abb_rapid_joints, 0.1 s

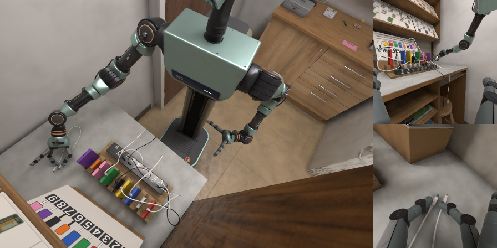R joints 23 30 54 73 -48 3, 665 -430 894, 71 33 -62, 61 -72 32, 54, tips 0 -13 145, 12 104 128, -12 13 147. L joints -54 22 95 147 -76 -60, 166 170 947, 56 -80 20, -81 -58 -5, 126, tips 0 96 132, 12 -103 128, -12 -103 128. Torso joints 807. Base. Camera 596 125 1848, -43 -11 -90, -47 88 12
T_ROB_R: MoveAbsJ [23.5,30.3,53.6,72.9,-48.2,2.8], vmax, fine, tool0;
T_ROB_R: g_MoveTo 53.7;
T_ROB_R: Set_thumb [0.0,-12.6,145.4];
T_ROB_R: Set_index [11.5,103.6,128.2];
T_ROB_R: Set_middle [-11.5,12.7,146.7];
T_ROB_L: MoveAbsJ [-54.0,22.0,95.3,146.8,-75.9,-60.5], vmax, fine, tool0;
T_ROB_L: g_MoveTo 126.1;
T_ROB_L: Set_thumb [0.0,96.1,132.4];
T_ROB_L: Set_index [11.5,-103.3,128.0];
T_ROB_L: Set_middle [-11.5,-103.3,128.0];
Set_torso [806.7];
Set_base [0.0,0.0,0.0];

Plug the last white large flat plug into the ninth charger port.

T_ROB_R: MoveAbsJ [25.0,29.3,50.2,73.1,-47.5,0.3], vmax, fine, tool0;
T_ROB_R: g_MoveTo 53.8;
T_ROB_R: Set_index [11.5,103.6,128.3];
T_ROB_R: Set_middle [-11.5,12.6,146.7];
T_ROB_L: Set_thumb [0.0,96.0,132.5];
T_ROB_L: Set_index [11.5,-103.4,127.9];
T_ROB_L: Set_middle [-11.5,-103.4,127.9];
Set_base [0.0,-0.1,0.0];
